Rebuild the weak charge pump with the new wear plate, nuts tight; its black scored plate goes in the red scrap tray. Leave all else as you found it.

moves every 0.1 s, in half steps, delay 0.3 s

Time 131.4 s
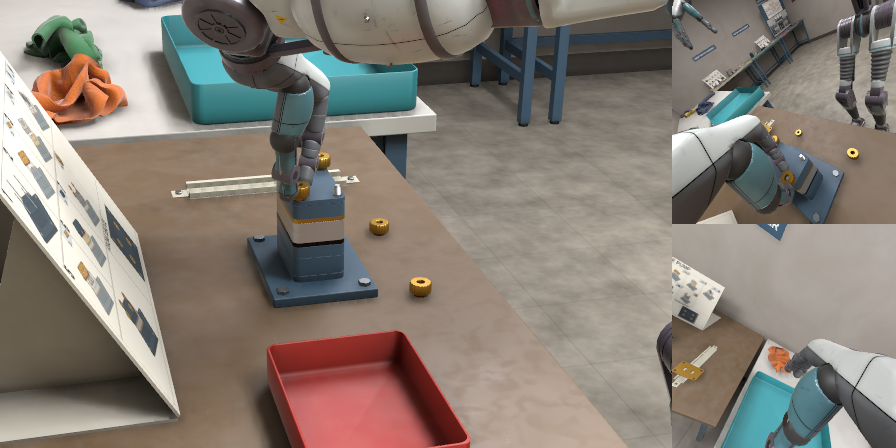C524 R517539702500600500401500488119t521486652i530630654m506630655e634481778 L493616540500600499478499403007t519463653i525424654m508445587e582539473

L502502499502426503500
L502502499502434503500t506485496i502516495m500500496
L504502499501440502500
L504502499501442502500e522490486
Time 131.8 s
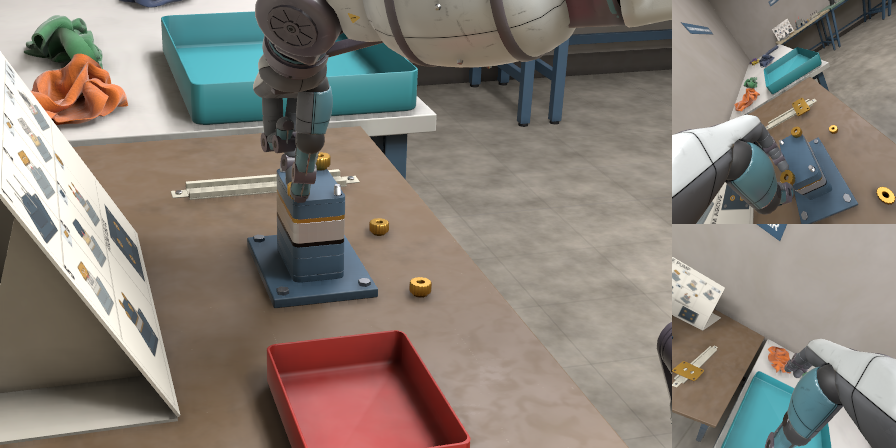C524 R517538702500600500401500488119t521486652i530630654m506630655e634481778 L493616540501600499539499408007t519462652i524424654m508445583e595534462

L503502500501442502500e524518489
L503502500501442502500e525546493
L506504501498440501500e524564499
L504502502498430501500e519582508
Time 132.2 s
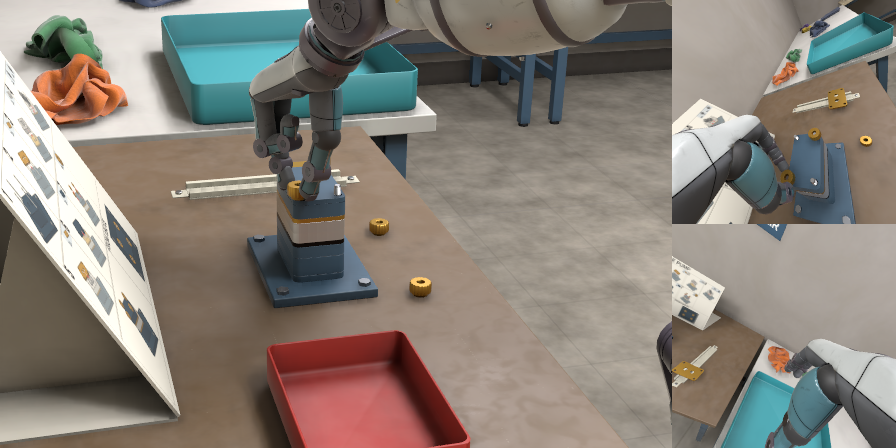C524 R517538702500600500401500488119t521486652i530630654m506630655e634481777 L493616539501600500579499438007t520462652i524423655m508445579e601531457

L503502500498418501500e506580518
L503502500500410503500
L504502502497408502500
L502502503497406502500e448540548
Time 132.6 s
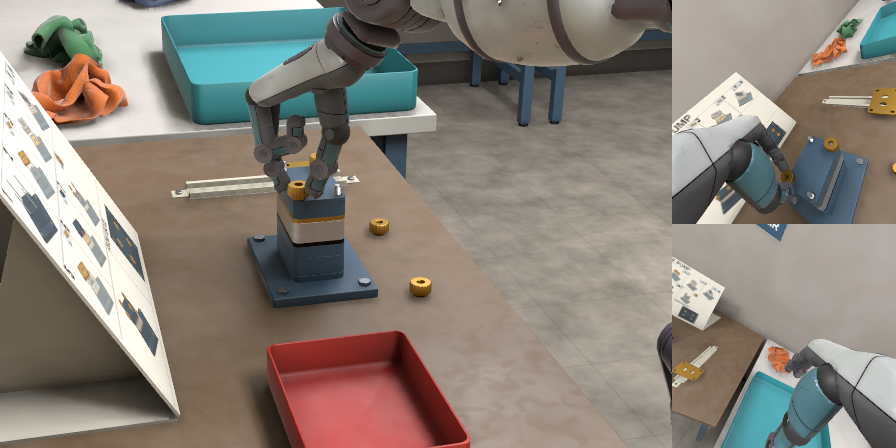C524 R517538702500600500401500488119t521486652i530630654m506630655e634481778 L493616539501600500596499473007t520462652i524423655m508445579e604541457

L504502505497406500500t504487497i502514496m500499500
L504502505497418500500t501495499i500506499
L501502504497436500500t499500500i500499500m500501500e450526549
L501502504496460498500t500501500m500501500
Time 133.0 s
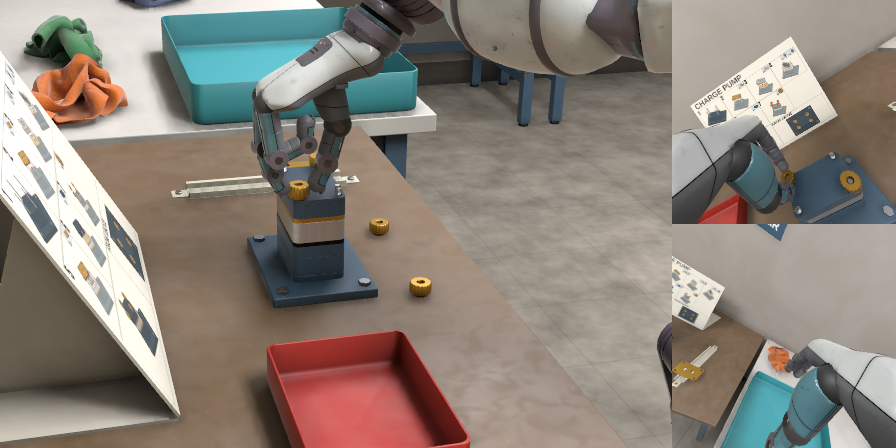C524 R517538702500600500401500488119t521486652i530630654m506630655e634481777 L494616539500600501590500544007t521462653i524423655m508445579e597554467

hold
Lt501501500i500500499
L500502500t501502500i500499500
Lt501504500i500498500
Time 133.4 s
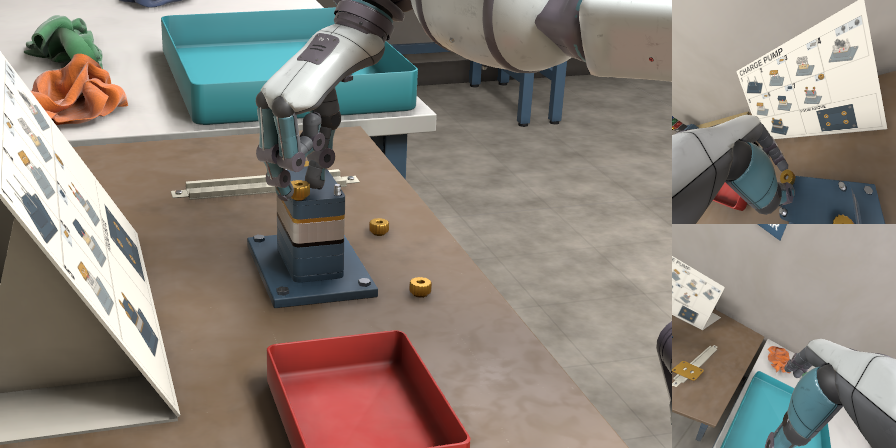C524 R517539702500600500401500488119t521486652i530630654m506630655e634481777 L494616539500600501567499574009t520463653i524421655m508445579e591558473

Lt501503500i500498500
L500500500500508500500t500501500m500500501
L499500498500532500500i499498500m500501507
L498500497500558500500m500500507
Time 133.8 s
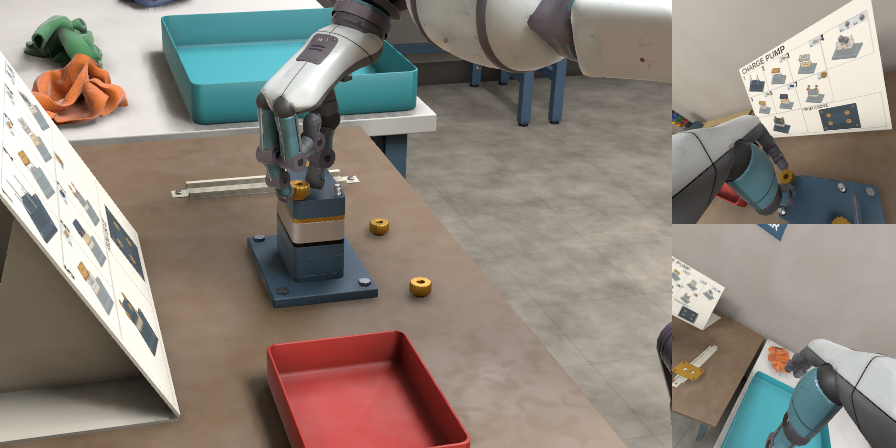C524 R517538702500600500401500488119t521486652i530630654m506630655e634481777 L494616539500600500566500575013t521466653i524419655m508445579e590558474

L499500496500582500500m500500508e555462444
L499500496501596502500t500501500m500500503
L498496497503600500500m500500503
L500502500503596500500m500500503e545462457
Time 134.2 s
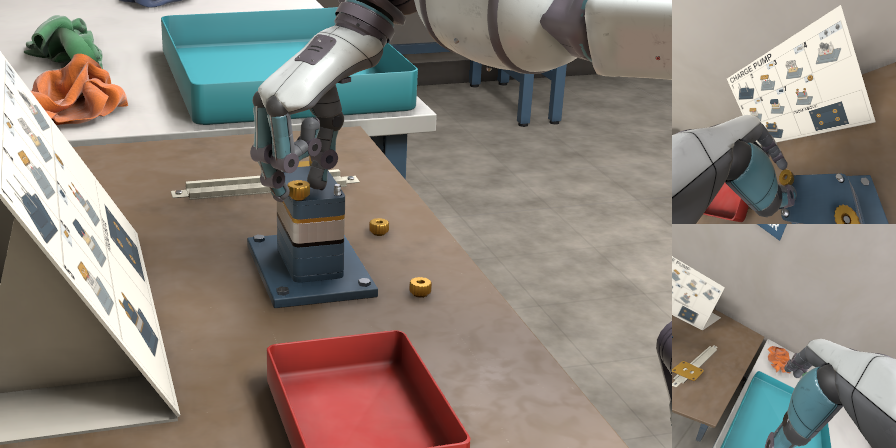C524 R517539702500600500401500488119t521486652i530630654m506630655e634481778 L494616539501600499580500559014t521467653i523417655m509446584e593556470

L497498500504586502500
L497500500506576501500m500500503e515462481
L498498501504570499500m500499503
L497498500503566500500e492470496
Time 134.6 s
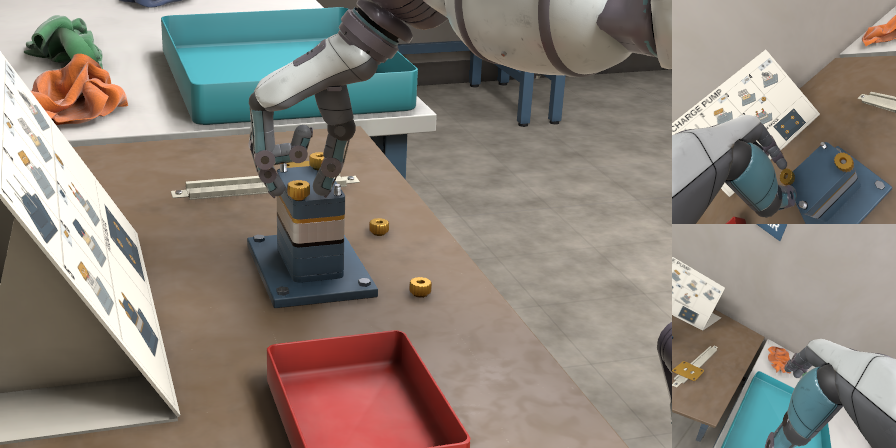C524 R517538702500600500401500488119t521486652i530630654m506630655e634481778 L494616539500600498599499488015t521467653i523417655m509446590e605546458

L499500498503564500500
L497498500503564500500
L498498501502566499500
L498500501500568497500
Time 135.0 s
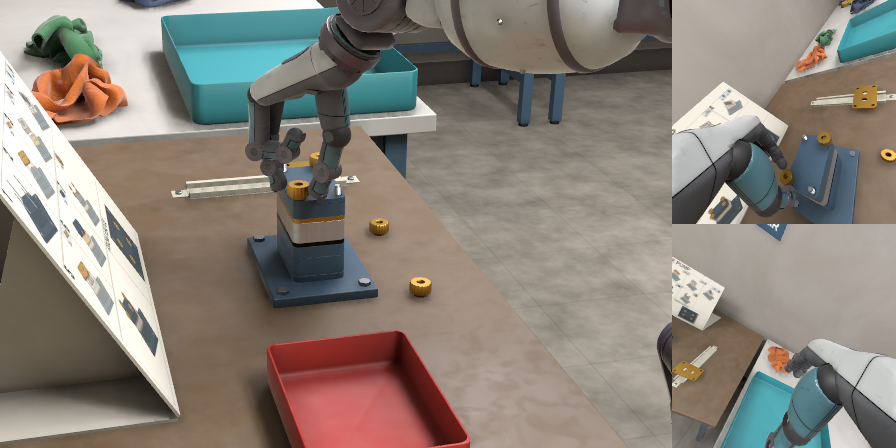C524 R517539702500600500401500488119t521486652i530630654m506630655e634481777 L493616539500600499582500442016t521467653i523417655m509445593e604540457

L498500504500570497500e465552537
L498500504500580497500e458574553
L502504503500594497500i500501500
L500502503500604497500t500497501i500505500
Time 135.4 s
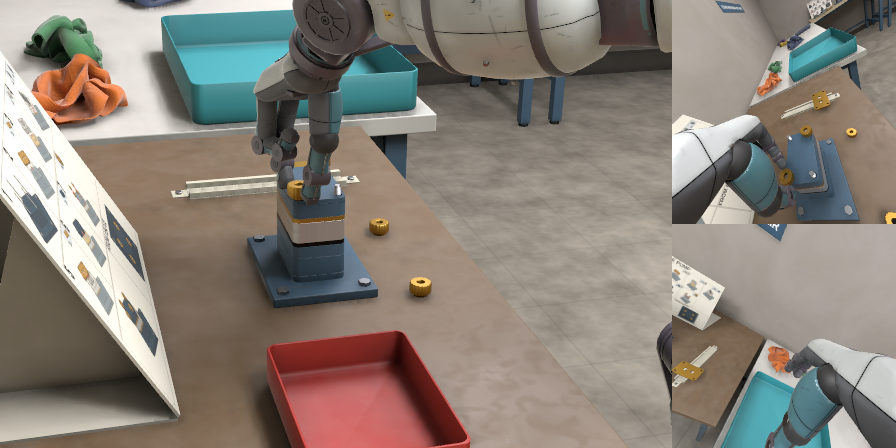C524 R517538702500600500401500488119t521486652i530630654m506630655e634481777 L493616539499600499552500415016t521467653i523417655m509445593e600542460

L499498506500604497500t500496501
L501500507499592496500t500496500i500505500
L501498504498574497500t500494500i501505500
L501498502496546498500t500499500i501506500e459486539
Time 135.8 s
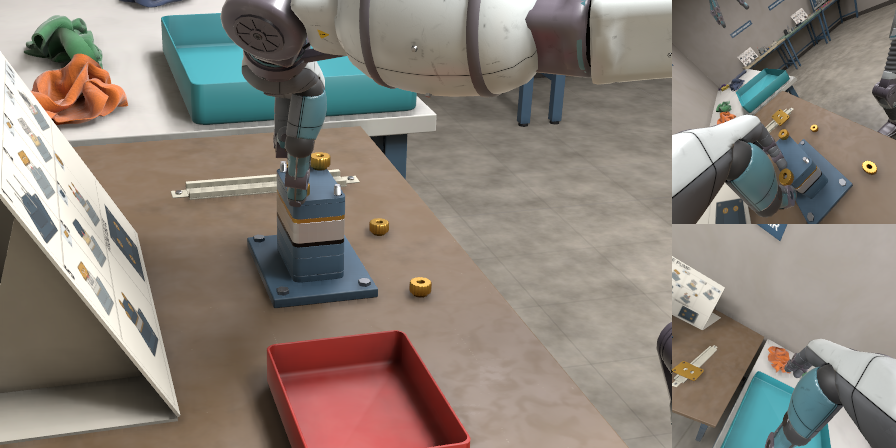C524 R517538701500600500401500488119t521486652i530630654m506630655e634481777 L493616539498600500491500400015t521467653i523418655m509445593e589552471

Lt500494499i501505499m500500499
L500500500499490498500t501488496i502510496m500500496
L500502500499466498500t501482494i502516494
L499500498499440498500t501484495i502513495m500500496
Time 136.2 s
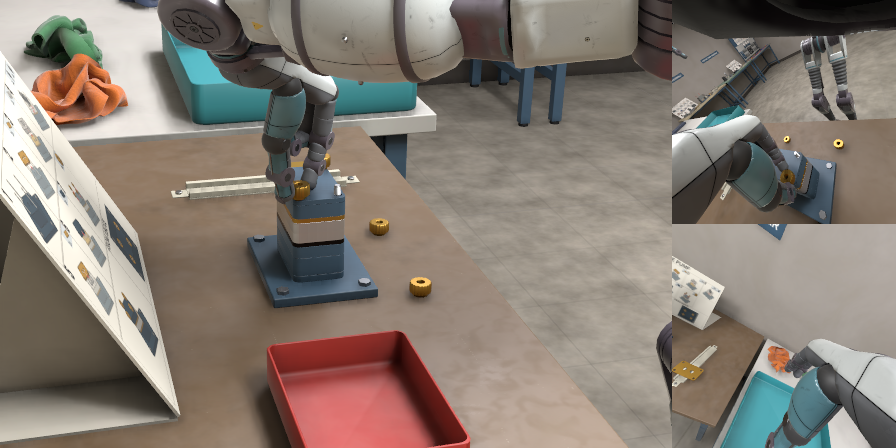C524 R517539702500600500401500488119t521486652i530630654m506630655e634481777 L493616540499600501441500419010t522465654i524423656m509445593e577551483

L500498497500420500500t502483495i502514495m500500496e565506437
L500498497501408502500m500500496
L499498496502406503500m500500496
L499498496502408503500t504484496m500500496e576492438
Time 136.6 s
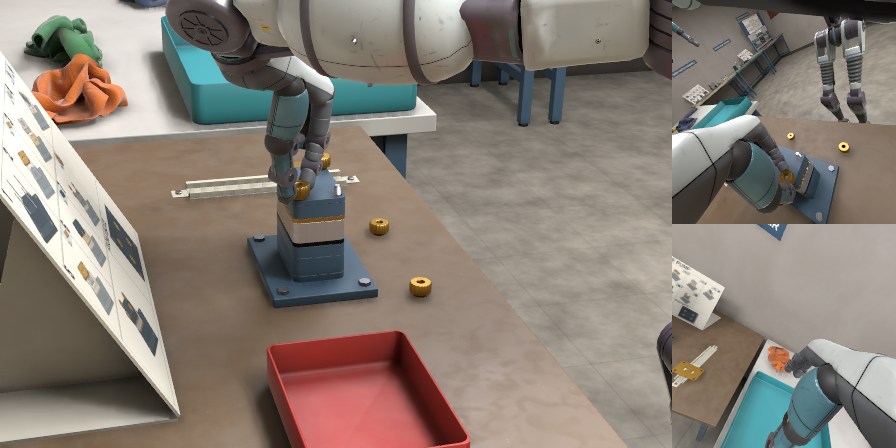C524 R517539702500600500401500488119t521486652i530630654m506630655e634481778 L493616540501600499467499405008t521463653i524424654m509445588e584552476

L500498497502412503500
L500498497502418503500m500500496
L502498499502424503500
L502498499502426503500e543510477
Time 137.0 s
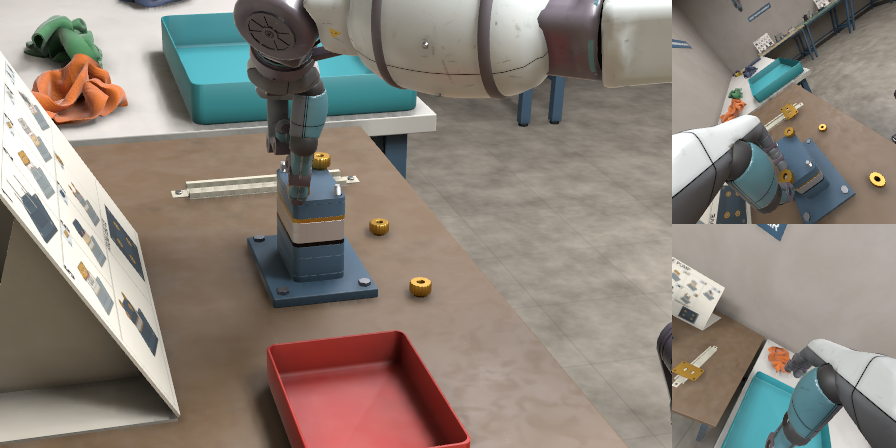C524 R517538702500600500401500488119t521486652i530630654m506630655e634481778 L493616540501600499532498405008t521463653i524423654m509445583e598551464

L502498499501426504500m500499498e541542494
L502498499500424503500e537572509
L503498498500422503500e528576519
L503500498498418501500
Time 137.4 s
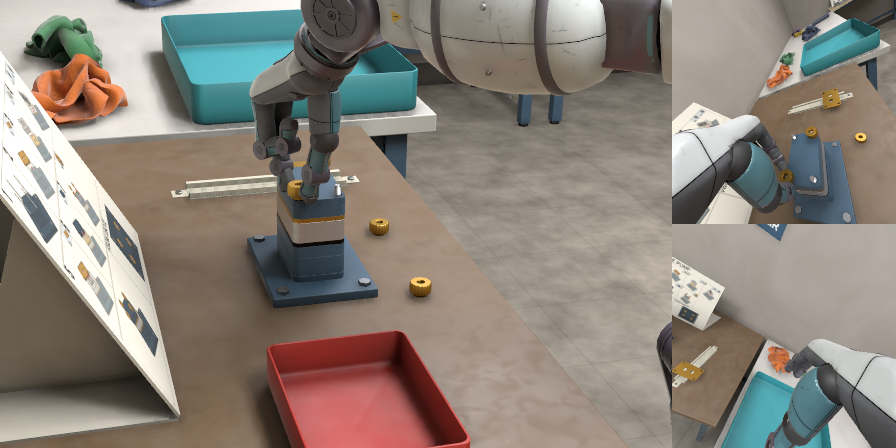C524 R517539702500600500401500488119t521486652i530630654m506630655e634481778 L493616539501600500576499435008t521463653i524423654m509445580e607553460

L502498499498414501500
L502498499497408502500
L502498499497406502500
L503498500497404500500
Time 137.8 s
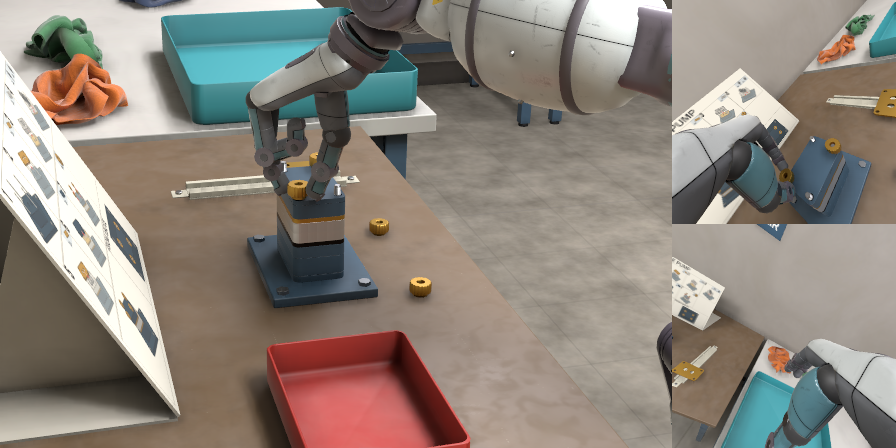C524 R517539702500600500401500488119t521486652i530630654m506630655e634481778 L493616539501600501598499478008t521462653i524423654m509444578e610564463

L503498500497410500500t501490497i501511497e443542567
L503498500496424501500t500498499i500503499
L503498500494444499500t500501500i500499500
L502500499496470498500
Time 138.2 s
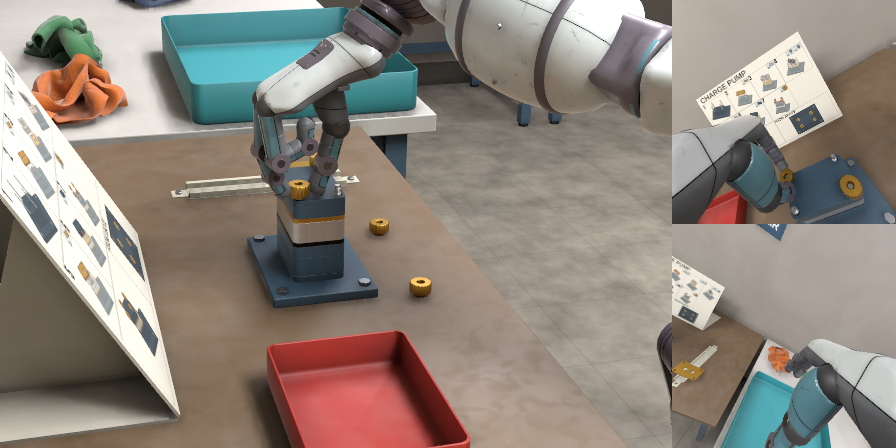C524 R517538702500600500401500488119t521486652i530630654m506630655e634481777 L494616539500600502587499550008t522462653i524423654m509444578e602576475

Li500499500
L500500500t500501500i500499500
Lt500503500i499497500
L500500500
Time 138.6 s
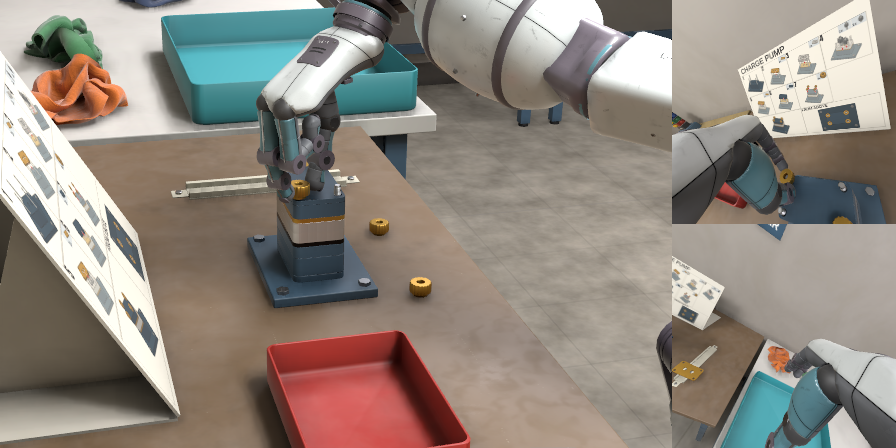C524 R517539702500600500401500488119t521486652i530630654m506630655e634481777 L494616539500600501566500575011t521464653i523421655m509444578e597579482

L500500500500508500500i500498500m500501503
L500500500500530500500i500499500m500502508
L499500498500554500500i500499500m500502509e533470451
L498500497500580500500m500503506
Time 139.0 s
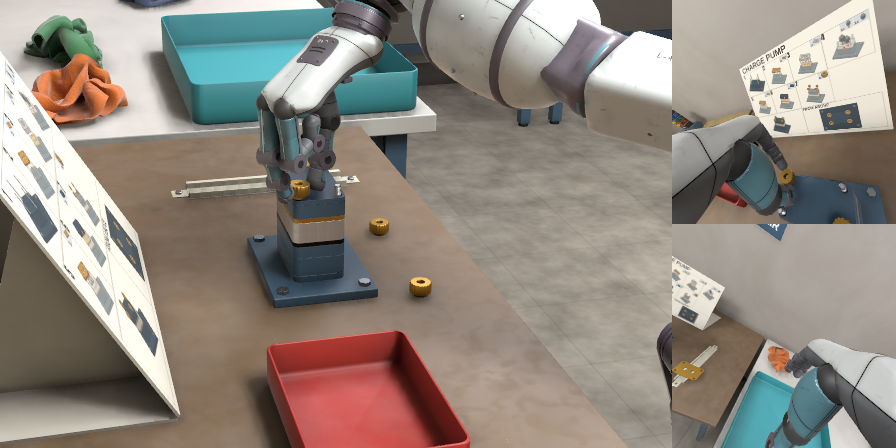C524 R517539702500600500401500488119t521486652i530630654m506630655e634481777 L494616539500600500566500575015t521467653i523419655m509444578e597579482

L498498497502596499500i500499500m500500506
L499498498503602500500m500498505e553448434
L497498500503600500500m500498504
L497498500504592502500
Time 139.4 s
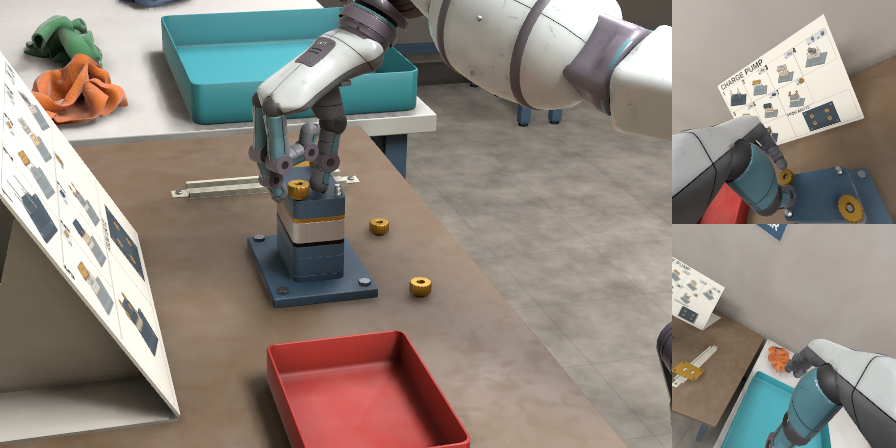C524 R517538702500600500401500488119t521486652i530630654m506630655e634481778 L493616539501600498592500540014t521467653i523417655m509447588e605572471

L497498500506586501500e512456470
L497498500504580499500e497452480
L497496500504576499500
L498498501504576499500
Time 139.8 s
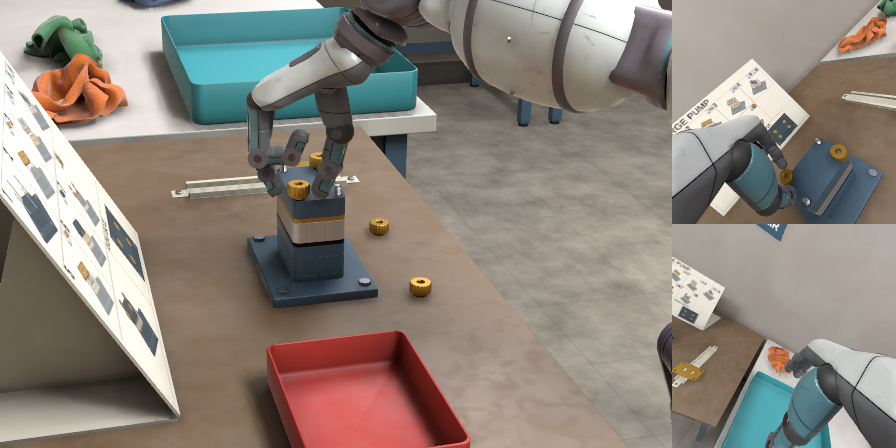C524 R517538702500600500401500488119t521486652i530630654m506630655e634481777 L493616539500600498596499473016t521467653i523417655m509446592e610563462

L500500503504578499500
L498500504502578499500
L497498502502582499500
L500500503500590497500
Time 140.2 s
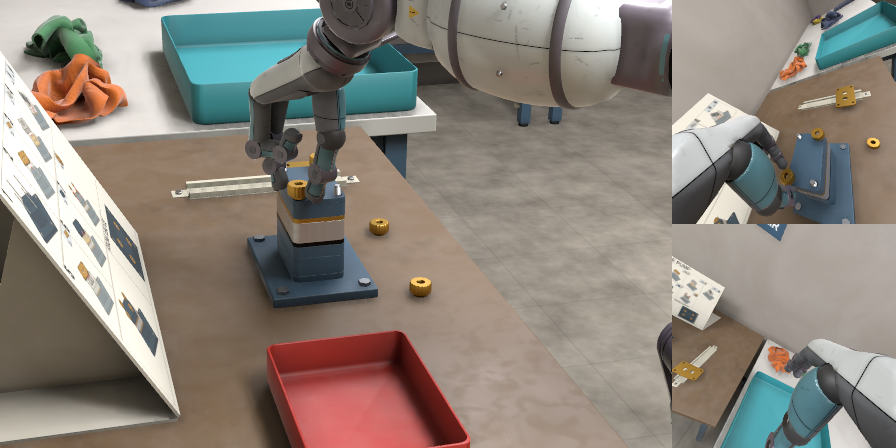C524 R517538702500600500401500488119t521486652i530630654m506630655e634481777 L493616539500600499573499431016t521467653i523417655m509446592e607558462

L500498503500596497500t500498500i500501500
L499498506500602497500t500495500i500504500e410490567
L499498506500602497500
L501496504498588497500t500496500i500504500
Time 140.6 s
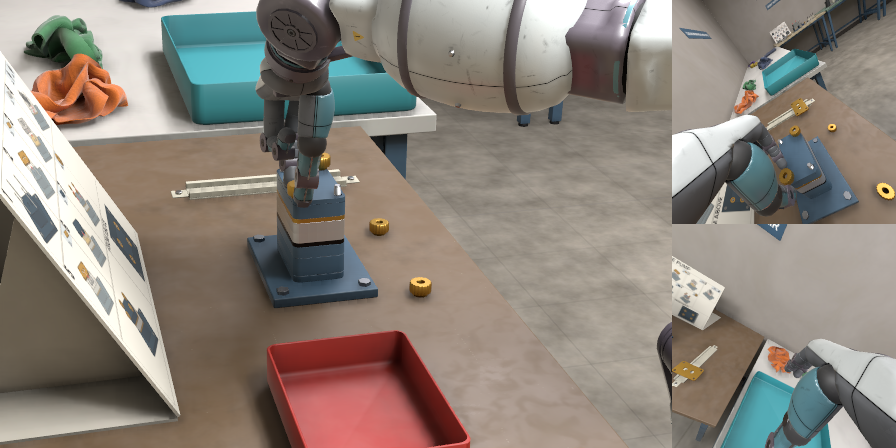C524 R517538702500600500401500488119t521486652i530630654m506630655e634481777 L493616539499600499522500403016t521467653i523417655m509446592e598559468

L501496504498568497500t500501500i501504500
L501498504498540497500i501505500
L501500502498512497500t500498500i500501500
L500500497499484498500t500491498i500504499m500500499
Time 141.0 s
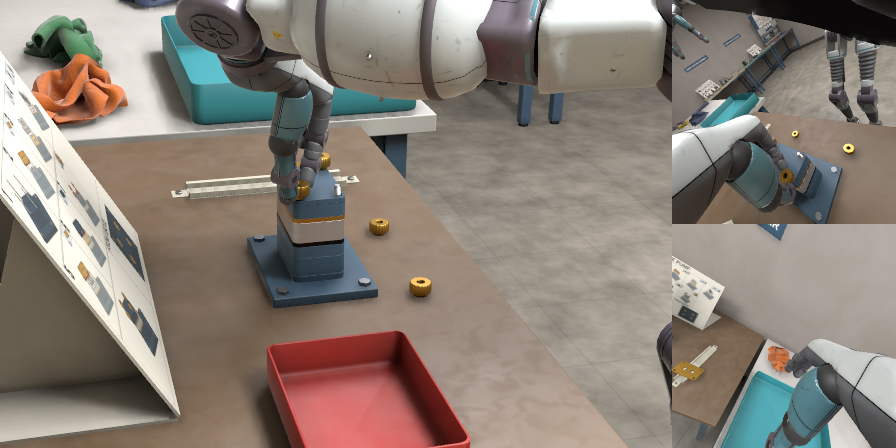C524 R517539702500600500401500488119t521486652i530630654m506630655e634481777 L493616540499600501451500413010t522464654i523421655m509446592e579557484

L500500497499462498500t501486497i501508498m500501496e526502472
L499500498500436500500t502485496i502511497
L499500498500416500500t503485496i502512496m500500496
L500500497501406502500t503484495i502514495m500500496e581510432
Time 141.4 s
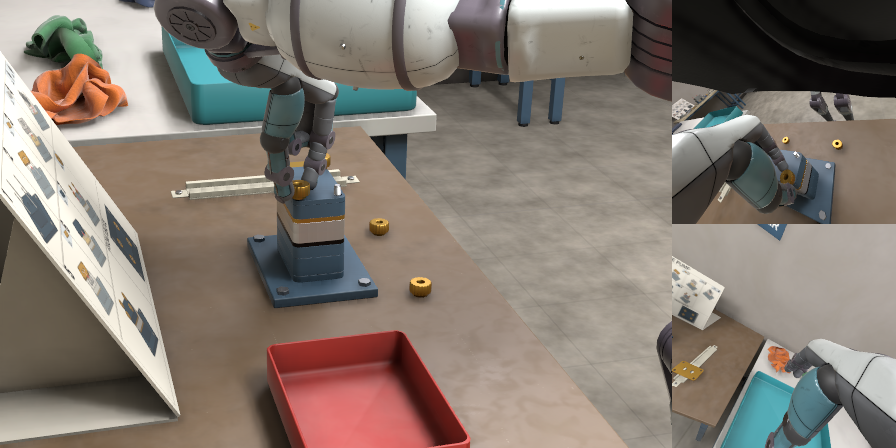C524 R517539702500600500401500488119t521486652i530630654m506630655e634481777 L493616540500600500448500415009t521464653i523423655m509446592e580557483

L500498497501406502500t503483495m500500496
L502498496502408503500m500500496
L502498499502412503500t503484496m500500496
L502498499502416503500
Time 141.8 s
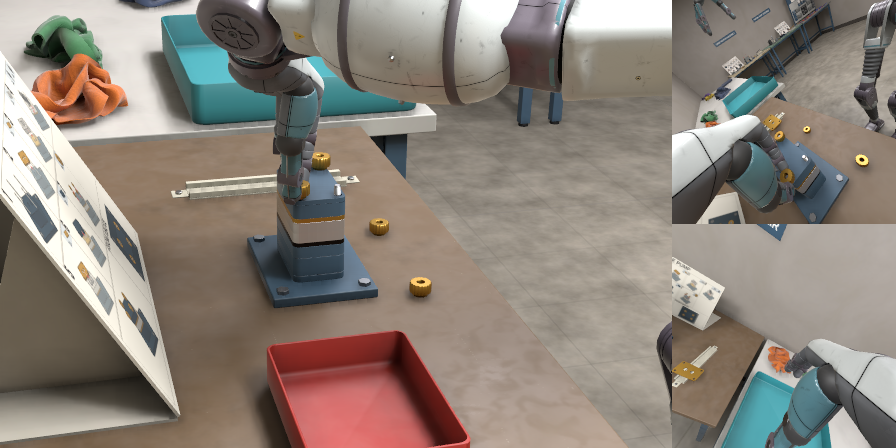C524 R517538702500600499401500488119t521486652i530630654m506630655e634481778 L492616540501600499504499400007t521462653i524423654m509446586e593558471

L502498499502418503500m500500497e555512473
L503498500501418504500e552548492
L503498500500416503500m500499498e545582516
L503498500500414503500e536596533
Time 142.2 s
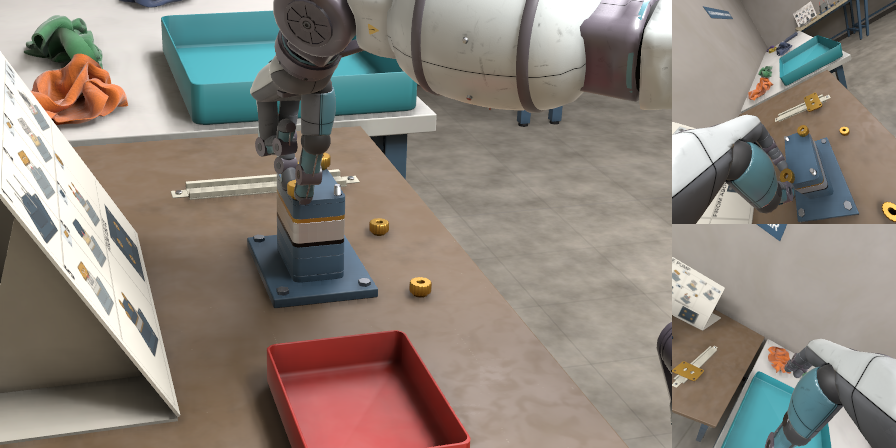C524 R517538702500600500401500488119t521486652i530630654m506630655e634481778 L493616539501600499561499421007t521462653i524423654m509446582e605559463

L502498499500412503500
L502498499498410501500
L503498500497406502500
L501498502497404502500
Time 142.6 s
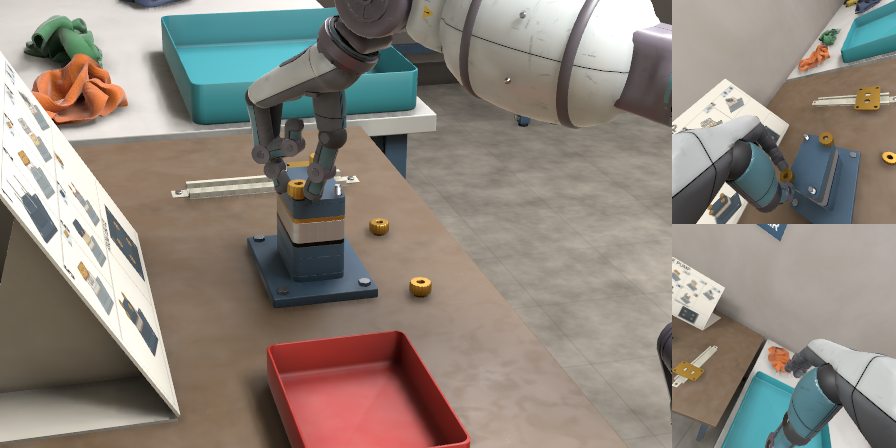C524 R517538702500600500401500488119t521486652i530630654m506630655e634481778 L493616539501600501595499468007t521462653i524423654m509445580e612575468

L501498502498404501500e452542565
L501498502497408500500t502489497i501510497m500499499e443530567
L501498502494422499500t501497499i501503499m500500499
L501498502494442499500t500500499i500499500m500501500
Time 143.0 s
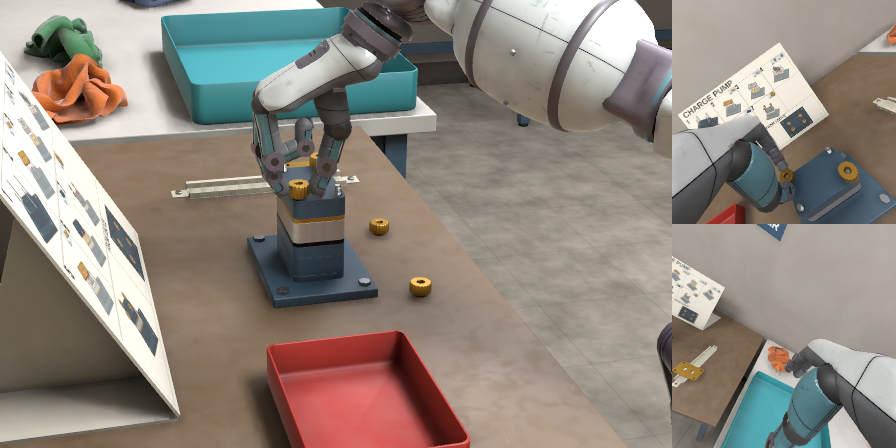C524 R517538702500600500401500488119t521486652i530630654m506630655e634481777 L494616539500600501597499525007t521462653i524423654m509445579e610583475

L501498502497468500500t501500500m500501501
L500498500t501500500i500499500
Lt501500500i500499500
Lt500502500i499497500
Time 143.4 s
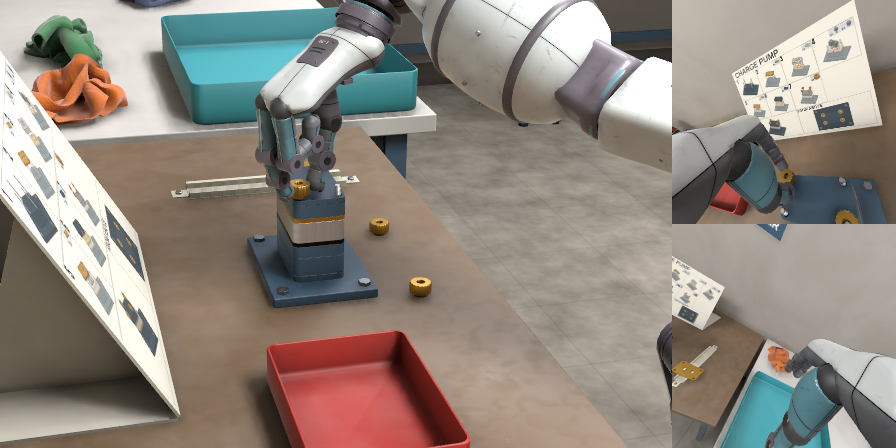C524 R517539702500600500401500488119t521486652i530630654m506630655e634481777 L494616539500600501570500572009t521464653i524422654m509445579e601589487

Lt500503500
L500500500499506498500
L498500501499526498500m500500504
L499500498500552500500i500499500m500500507e531474448
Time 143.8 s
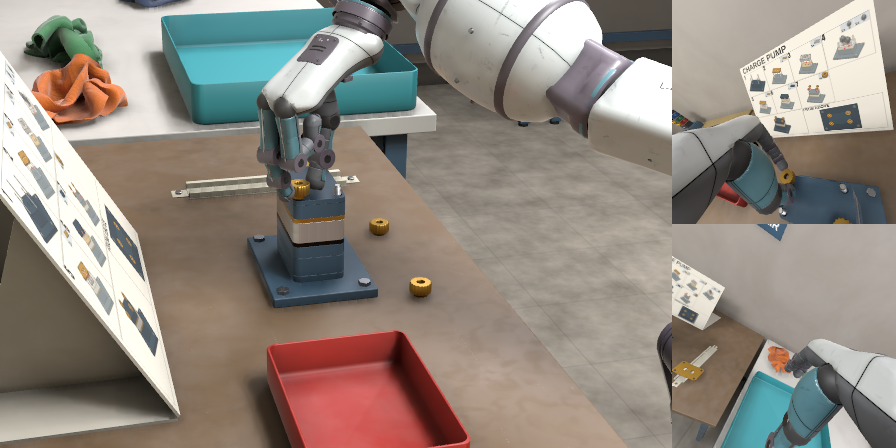C524 R517538702500600500401500488119t521486652i530630654m506630655e634481777 L494616539500600500566500575013t521466653i523419655m509445580e600589489

L498500497501578502500m500500507
L499498496503596500500i500499500m500499505
L499498498503604500500m499499504
L497498500503604500500e540442434
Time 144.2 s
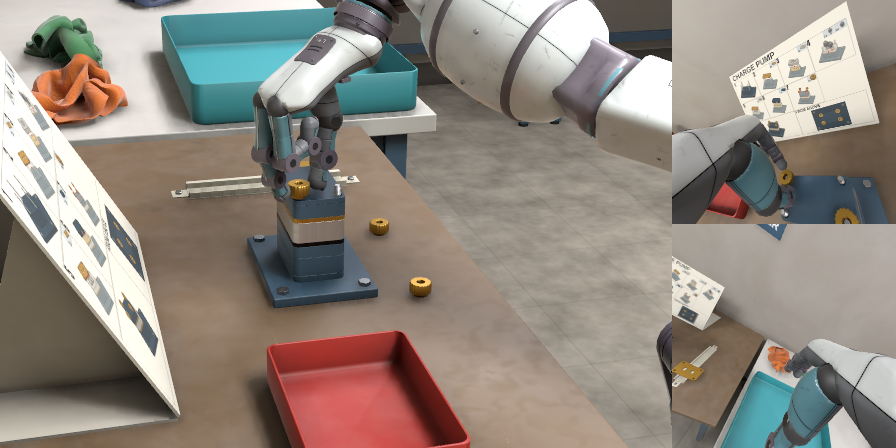C524 R517539702500600500401500488119t521486652i530630654m506630655e634481778 L493616539501600499578500562015t521467653i523418655m509446584e602587484

L496498501503598500500m500500503
L496498501506592501500e508446461
L498500501506588501500m500500502
L499498498504584499500m500501502
